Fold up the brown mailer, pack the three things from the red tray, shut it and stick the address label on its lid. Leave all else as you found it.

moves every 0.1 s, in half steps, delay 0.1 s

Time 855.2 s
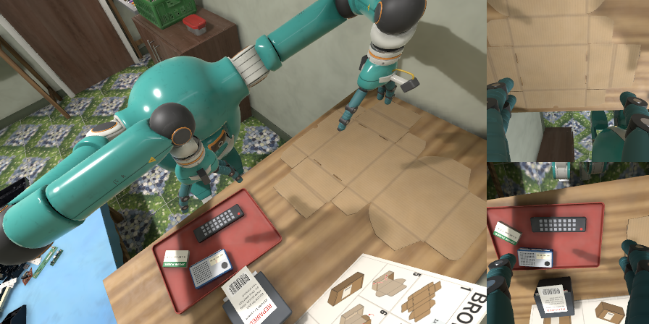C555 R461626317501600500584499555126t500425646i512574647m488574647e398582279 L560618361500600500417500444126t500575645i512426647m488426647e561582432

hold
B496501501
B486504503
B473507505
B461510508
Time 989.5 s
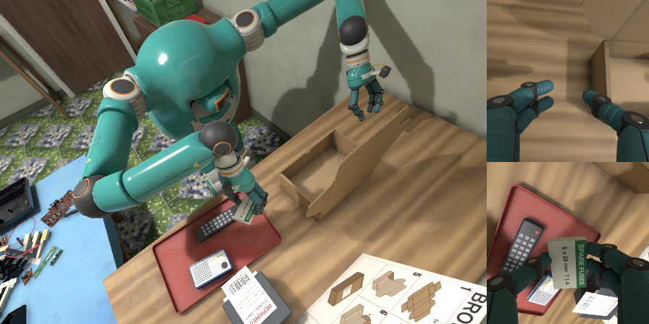C555 R486644318511598485595485471039t500472645i512528647m488528646e410606308 L574643385526586457419494441035t500527646i512475646m488475647e563587485

R589500550493438507500
R587500548493438507500
R587500548493438507500
R589498550493438507500
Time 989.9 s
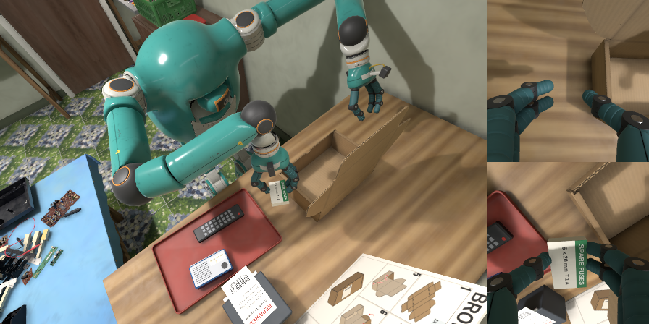C555 R503644328512598485599490513039t500472645i512528647m488528646e426605313 L574644385526586457419494441035t500527646i512475646m488475647e563587485

R595500551491438509500
R597500549491444507500
R593500547493452505500
R559500529496472504500
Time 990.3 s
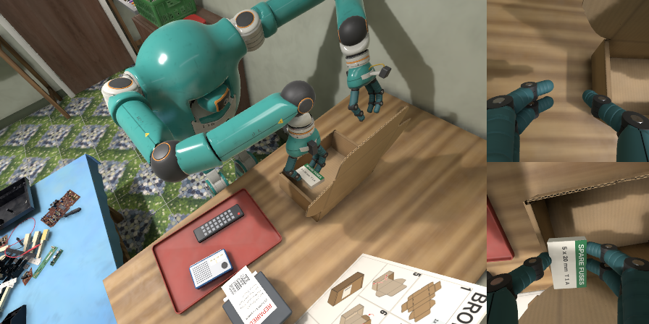C555 R527644340512598485582499557039t500472645i512528647m488528646e450602328 L575644385526586457419494441035t500527646i512475646m488475647e563587485

hold
R500498498500498498500
hold
L500500500
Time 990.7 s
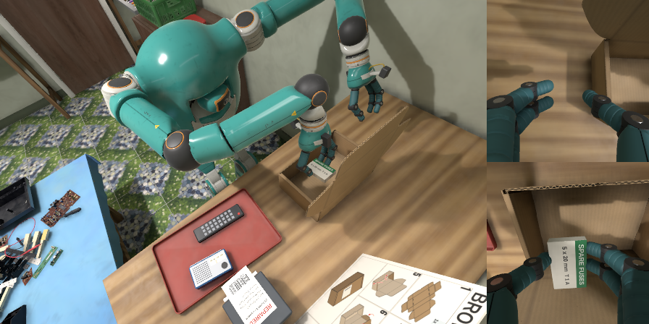C555 R529644341512598485579500561039t500472645i512528647m488528646e452602330 L574643385525586457419494441035t500527646i512475646m488475647e563587485

R500508500502500502500
R500540502515500512500
R497574506526502519500
R497582506520502516500e515538514
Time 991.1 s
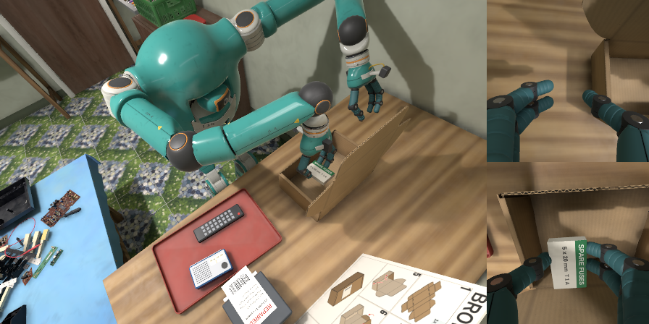C555 R529652342504600495579499561039t500472645i512528647m488528646e454607332 L574643385526586457419494441035t500527646i512475646m488475647e563587485

R498576504511500509500
R500564502
R500554500
R500540500
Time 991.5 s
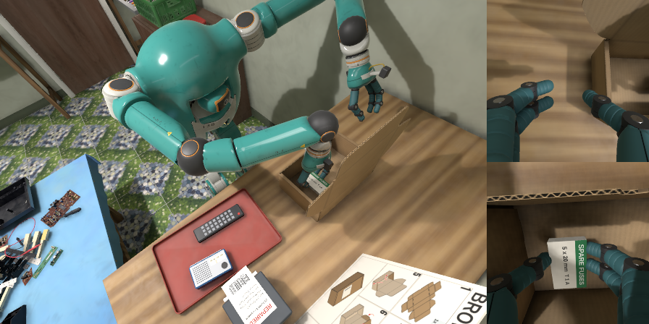C555 R529666342500600500579500561039t500472645i512528647m488528646e455612333 L574643385525586457419494441035t500527646i512475646m488475647e563588485

R500526500
hold
hold
R500500500
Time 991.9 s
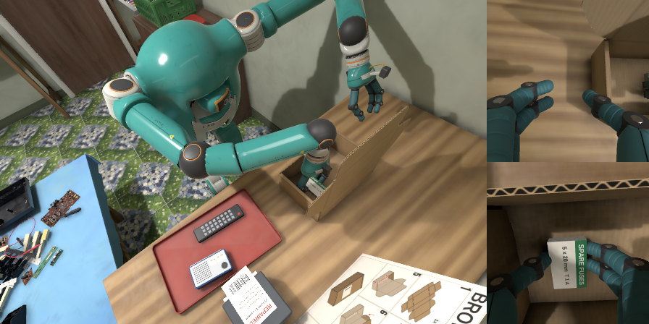C555 R529671342500600500579500561039t500472645i512528647m488528646e455616333 L574643385525586457419494441035t500527646i512475646m488475647e563588485

hold
Rt500519494i500483495m500484495
Rt500507499i500494499m500494499
Rt500499500i500501500m500501500
Rt500498500i500502500m500502500
Rt500497500i500503500m500503500
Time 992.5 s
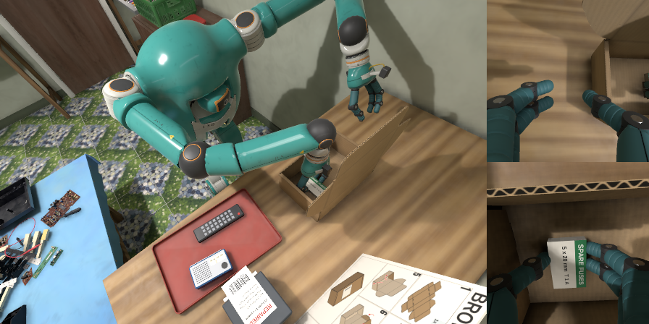C555 R529671342500600500579500561041t500471646i512529647m488529647e455616333 L574643385525586457419494441035t500527646i512475646m488475647e563588485

Rt500497500i500504500m500504500
Rt500488500i500512500m500512500
Rt500483500i500517500m500517500
Rt500485500
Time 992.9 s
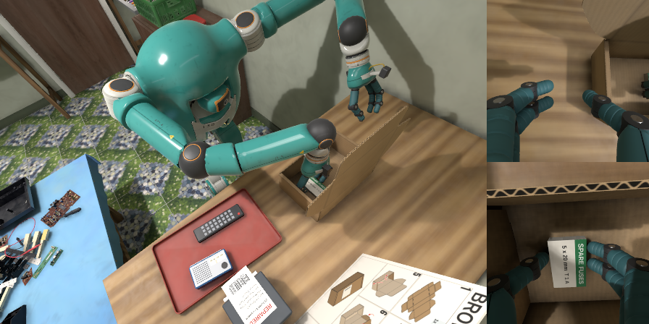C555 R529671342500600500579500561051t500466646i512534647m488534647e455616333 L574643385525586457419494441035t500527646i512475646m488475647e563588485

hold
Rt500495500
hold
R500490500498500500500
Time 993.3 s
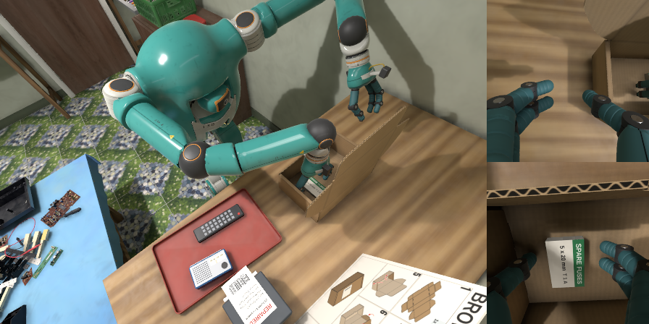C555 R529671342500600500579500561080t500451646i512548647m488548647e455616333 L574643385525586457419494441035t500527646i512475646m488475647e563588485

R500448500491500493500t500500499
R496404500483498486500t500501500
R483390490481492486500
R466402478483486490500e460442463
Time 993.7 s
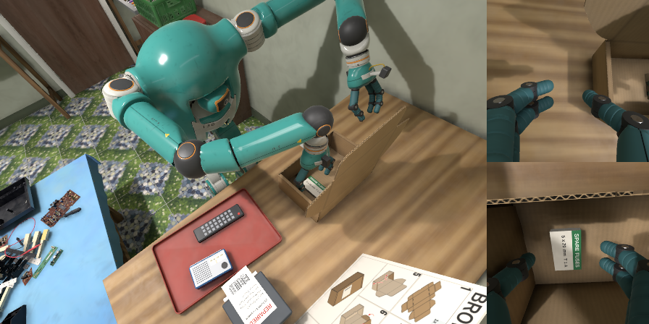C555 R529660342506600493579500562080t500450645i512548647m488548647e453610330 L574643385525586457419494441035t500527646i512475646m488475647e563588485

R438438457488472497500
R414472440492460503500
R403492431495456508500
R401492431497456508500
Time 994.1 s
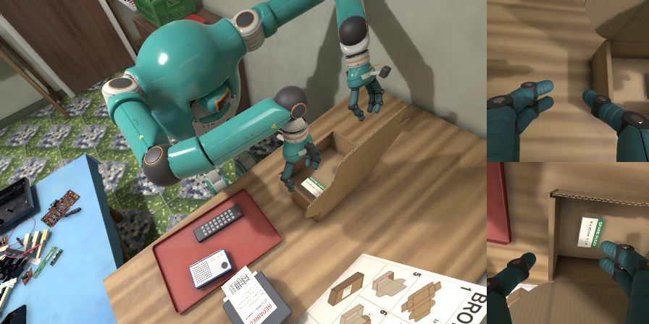C555 R516645333512598485565504576080t500451646i512548647m488548647e439603320 L574644385525586457419494441035t500527646i512475646m488475647e563588485

R401494433495456508500
R403494433495456508500
R403498429497456510500e396488474
R406504427497460510500
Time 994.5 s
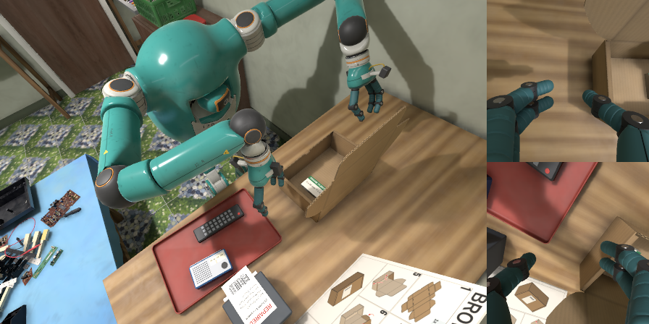C555 R494644318513598485535510593080t500451646i512548647m488548647e416603309 L574644385525586457419494441035t500527646i512475646m488475647e563588485

R406508425495462508500
R408514423497462508500
R410514424497464508500
R410514424497464506500
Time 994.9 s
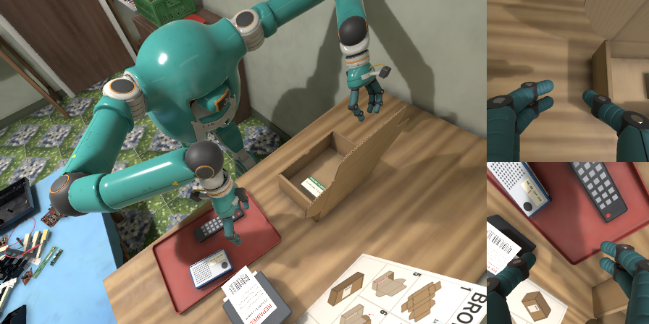C555 R470646300511598486502514599080t500451646i512548647m488548647e388602307 L574644385525586457419494441035t500527646i512475646m488475647e563587485

R408516423497464506500
R412522424501462506500
R430548440515456508500
R454568459529454509500
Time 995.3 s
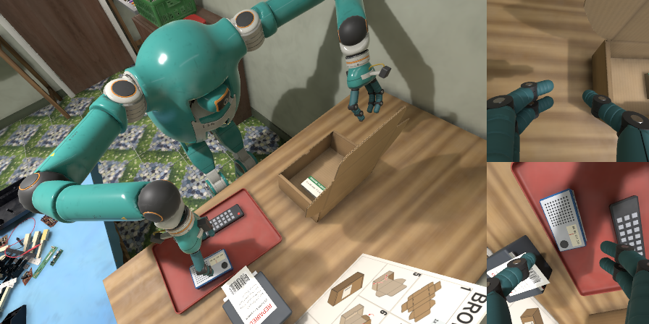C555 R453649285511599488478514596080t500451646i512548647m488548647e375601310 L574643385525586457419494441035t500527646i512475646m488475647e563587485

R480550478521468506500
hold
R500500502
hold
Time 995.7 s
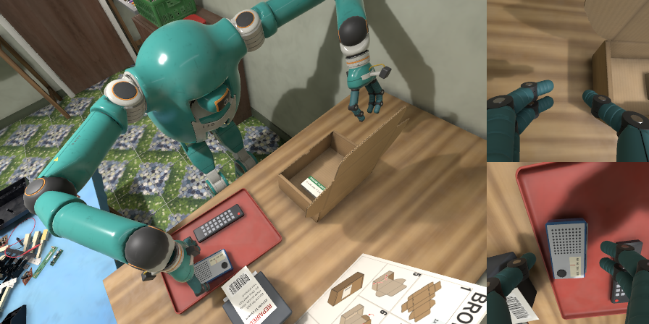C555 R447659280509600504456500590080t500451646i512548647m488548647e375605309 L575644385525586457419494441035t500527646i512475646m488475647e563587485

R500504500t500504500i500496500m500496500
R502522504m500495500e498500500
R501542508t500504500i500495500m500495500
R501544506t500503500i500495500m500495500
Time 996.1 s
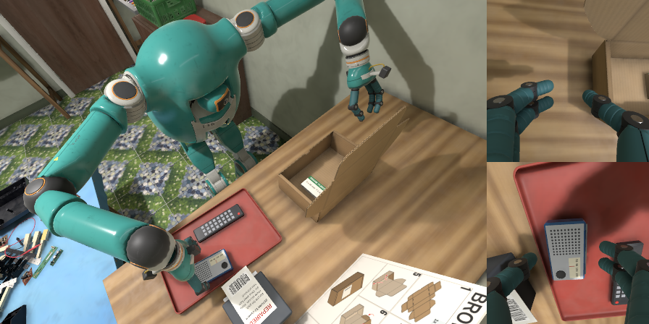C555 R447662281508600504456500590074t500454646i512545647m488545647e374606309 L574644385525587457419494441035t500527646i512475646m488475647e563588485

R502540502i500495500m500495500
R500530500t500502500i500495500m500495500
R500520500t500499500i500495500m500495500
Ri500495500m500495500
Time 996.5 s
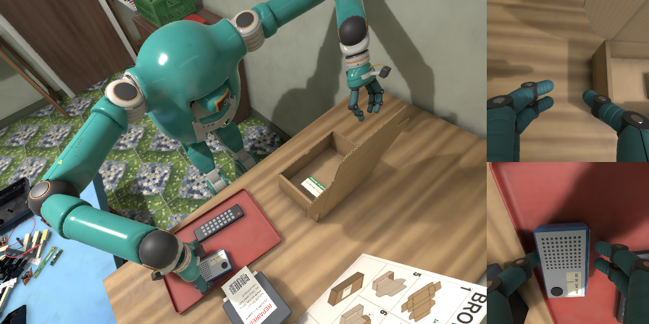C555 R447669281508600504456500590067t500456646i512540647m488540647e375609309 L574643385525586457419494441035t500527646i512475646m488475647e563588485

Rt500499500i500495500m500495500
Ri500495500m500495500
Ri500495500m500495500
Ri500495500m500495500
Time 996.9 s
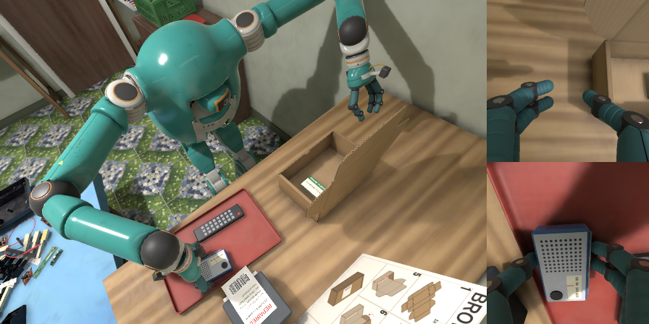C555 R447670281508600504456500590062t500455646i512534647m488534647e375609309 L574643385525586457419494441035t500527646i512475646m488475647e563588485

Ri500495500m500495500
Ri500494500m500495500
Ri500494500m500499500
R500496500t500506500i500496499m500496499
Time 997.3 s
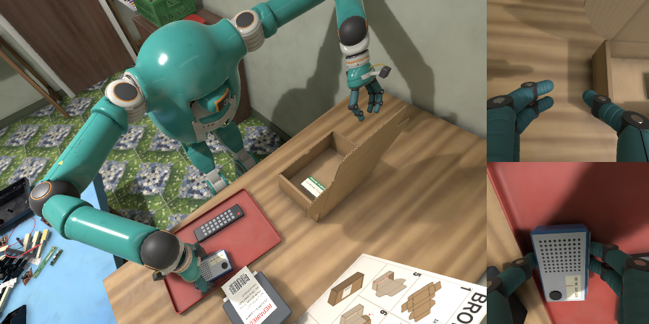C555 R447670281508600504456500590058t500455646i512529647m488530647e375609309 L574643385525586457419494441035t500527646i512475646m488475647e563588485

R500470498t500518498i500490497m500489497
R504440502500502500500t500528495i500483495m500482495
R524424519498510500500t500529494i500481494m500480494
R548426538498520498500t500529494i500479494m500478494
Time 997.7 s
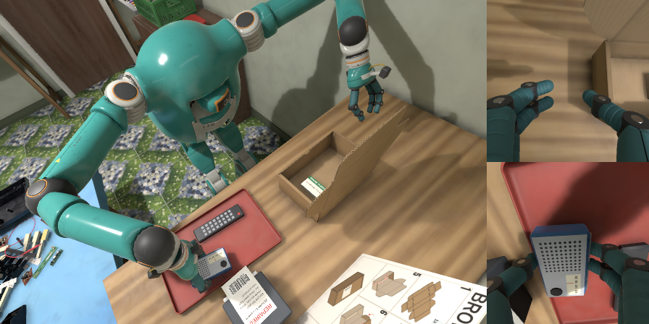C555 R449659283509600503459501591054t500458645i512529647m488529646e375605309 L574643385526586457419494441035t500527646i512475646m488475647e563588485

R570446556496528498500i500478494e541482493
R581468567494534497500e551490492
R589478572492536495500e565498491
R590480574494536495500e571498494
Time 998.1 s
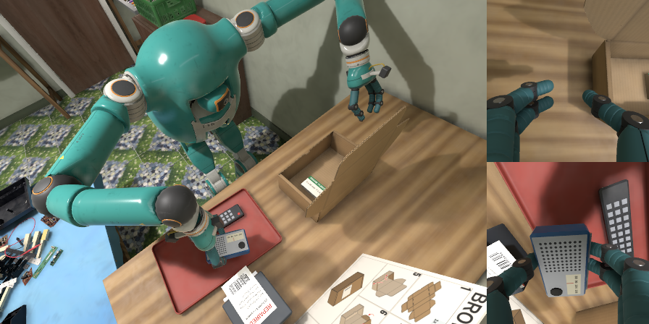C555 R464651295510599497479505598054t500458645i512529647m488529646e383603308 L574643385525586457419494441035t500527646i512475646m488475647e563587485

R588478574494536495500
R588478574494538495500
R588482574495538493500
R589482572495538493500
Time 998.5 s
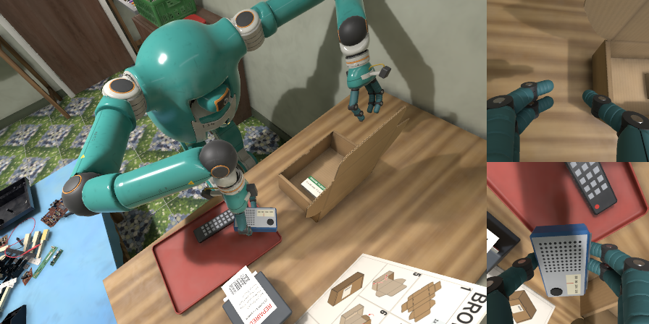C555 R484647311512599490507509599054t500458645i512529647m488529646e401603307 L574644385525586457419494441035t500527646i512475646m488475647e563587485

R586486574498538496500
R588490576501538494500e603490532
R588496576503538494500e600490539
R586498576503538492500
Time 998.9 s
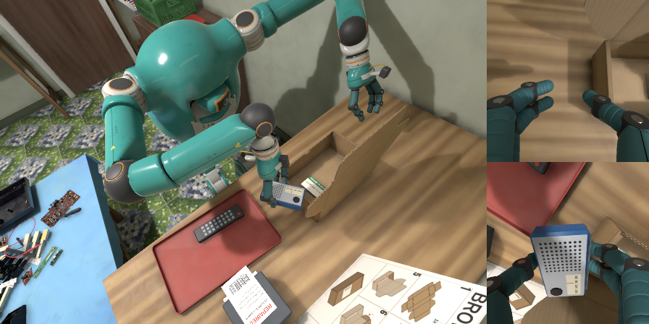C555 R503644327512598485536510593054t500458645i512529647m488529646e424601312 L574644385525587457419494441035t500527646i512475646m488475647e563587485

R586498576503538492500
R586498576505538492500
R588498576505538492500
R591500572505536492500
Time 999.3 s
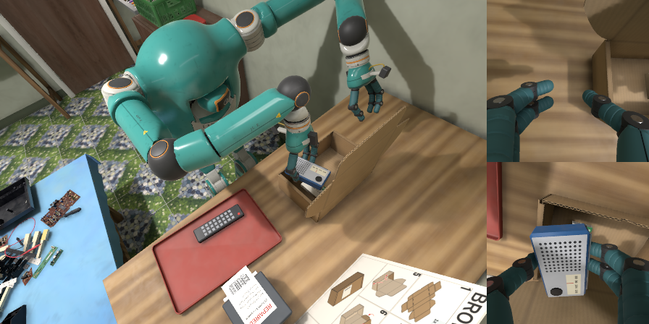C555 R525644346512598485564504576054t500458645i512529647m488529647e450601328 L574643385526586457419494441035t500527646i512475646m488475647e563588485

R596500563503534492500
R593498553503528494500
R557498531500516496500
hold
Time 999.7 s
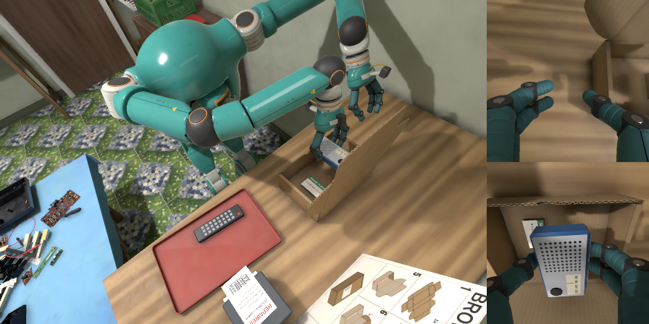C555 R543644357511598485579500562054t500458645i512529647m488529647e465599347 L575644385525586457419494441035t500527646i512475646m488475647e563588485

hold
hold
hold
R502500500
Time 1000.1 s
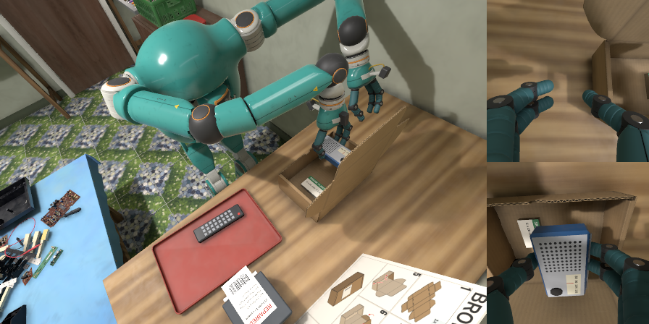C555 R543644357512598485579500562054t500458645i512529647m488529647e465600346 L574644385525586457419494441035t500527646i512475646m488475647e563588485

R500526498506500505500e504506504
R499572494513500511500
R499598494513500511500
R498598498508500505500
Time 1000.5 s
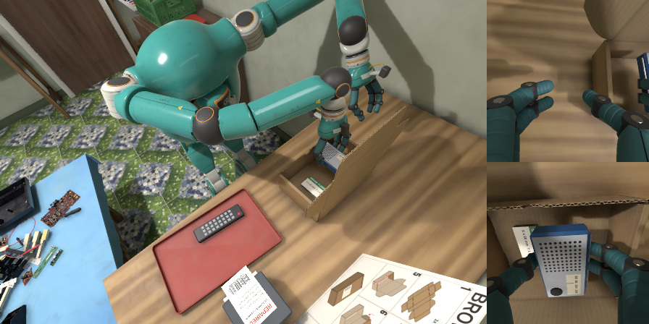C555 R543658356506600492579500562054t500458645i512529647m488529647e466606348 L574644385525586457419494441035t500527646i512475646m488475647e563587485

R498574500
R500550502
R500526502
R500510500
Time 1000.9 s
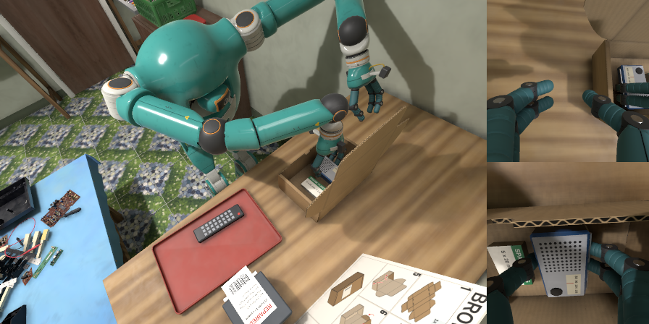C555 R543670356506600493579500561054t500458645i512529647m488529646e466613348 L574643385525586457419494441035t500527646i512475646m488475647e563587485

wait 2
Rt500522496i500484495m500484496
R500502498502500502500t500507499i500494499m500494499
Rt500499500i500501500m500501500
R500500500t500498500i500502500m500502500
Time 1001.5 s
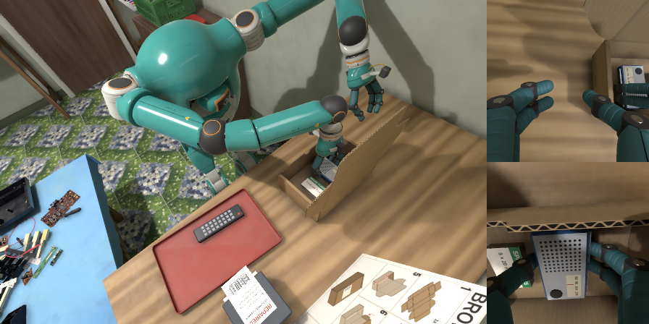C555 R543670356506600493579500562054t500457645i512529647m488529646e466613348 L574643385525586457419494441035t500527646i512475646m488475647e563587485

Rt500497500i500503500m500503500
Rt500497500i500504500m500504500
Rt500495500i500512500m500511500
Rt500498500i500510499
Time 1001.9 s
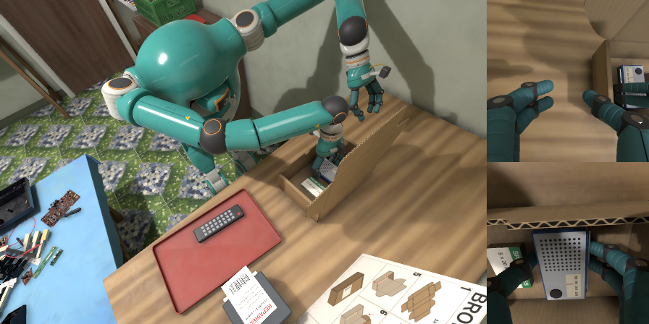C555 R543670356505600493579500562061t500454645i512532647m488532647e466613348 L574643385525586457419494441035t500527646i512475646m488475647e563587485

Rt500501500
Rt500505500
R500492500498500500500t500505500i500501500
R500452500494500495500
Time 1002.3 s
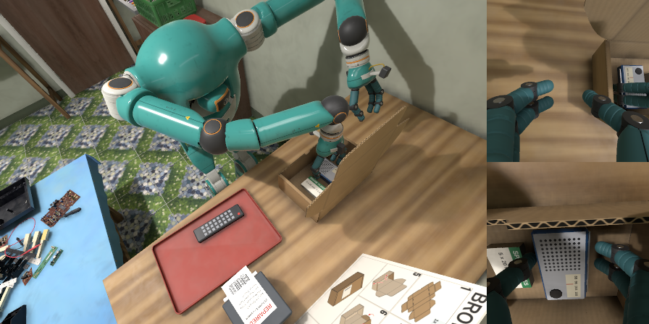C555 R543670356505600493579500562070t500454645i512542646m488541647e466613348 L574644385525586457419494441035t500527646i512475646m488475647e563587485

R496408500491498493500e489446477
R485392492489492493500
R468406484491484495500
R439438467492472499500
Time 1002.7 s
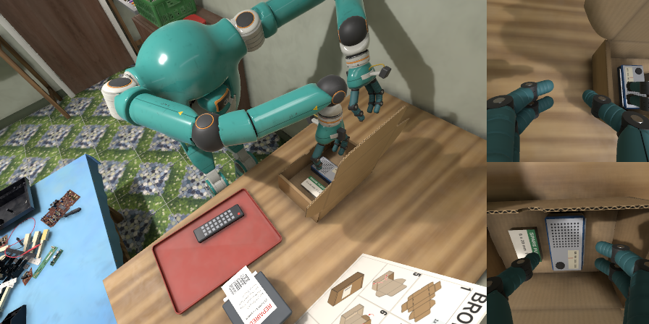C555 R541654355510599487577500564068t500456645i512542646m488542647e464604344 L574644385525586457419494441035t500527646i512475646m488475647e563588485

R413470452493460505500
R402490445495452509500
R399494447497450510500e412496424
R397494446497452510500
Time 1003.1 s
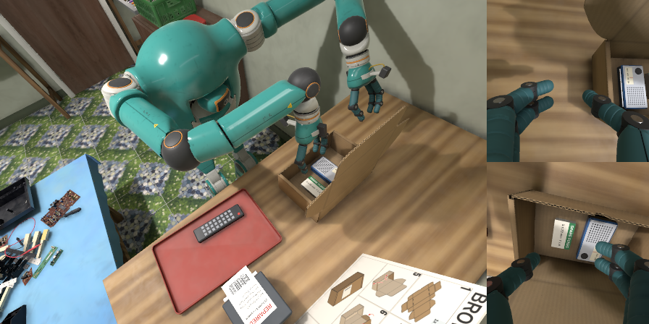C555 R522644344513598485552507585068t500456645i512542646m488542647e444600323 L574644385525586457419494441035t500527646i512475646m488475647e563588485

R399496448495452509500
R399502448495454509500
R397504450497456510500
R395510452497458510500
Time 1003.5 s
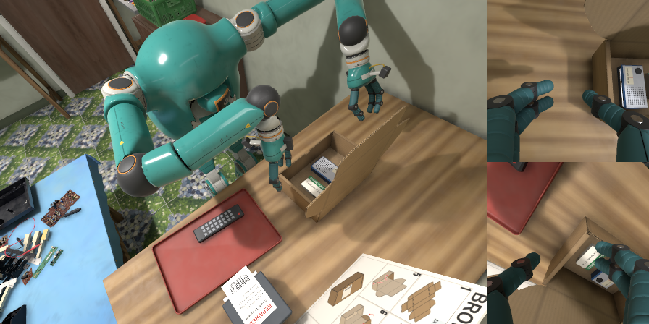C555 R499643333513598485519513597068t500456645i512542646m488542647e422601311 L574644385525586457419494441035t500527646i512475646m488475647e563587485

R396514456497462508500
R398514456497464508500
R396516456497462508500
R396518456499462508500e381492499
